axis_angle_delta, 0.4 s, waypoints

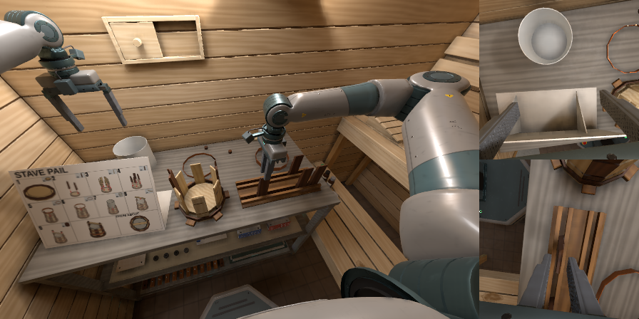R 494 -211 1042, 0 1 -100, 100 0 0, 26. L 722 333 1199, 0 0 -100, 0 -100 0, 128. Base. Camera 135 -21 1508, 69 -17 -71, -24 -97 0

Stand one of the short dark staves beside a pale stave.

right position: 0.1 -0.5 -4.1; rotation: -0.46 0.32 0.83 0.6
left position: 0.1 0.1 -0.1
base: 0.0 0.0 0.0
